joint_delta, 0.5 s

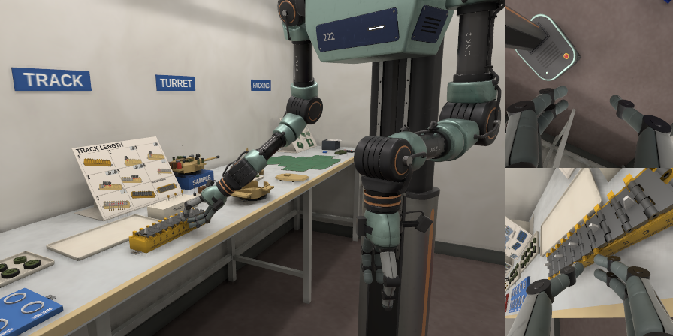R joints -24 13 82 -49 -31 -129, 367 -436 56, 60 -48 -65, -76 -9 -64, 14, tips 0 -16 146, 12 16 147, -12 15 147. L joints -13 -1 101 -1 -91 -131, 333 236 102, -4 0 -100, 65 76 -2, 62, tips 0 40 146, 12 -39 147, -12 -39 147. Torso joints 945. Base. Camera 861 568 441, -59 -78 -20, -80 61 -3

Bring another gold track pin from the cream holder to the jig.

R437556663633378608499t500500500i500499500m500500500 L501499499499500500499t500500500i500501500m500500500 B500500500
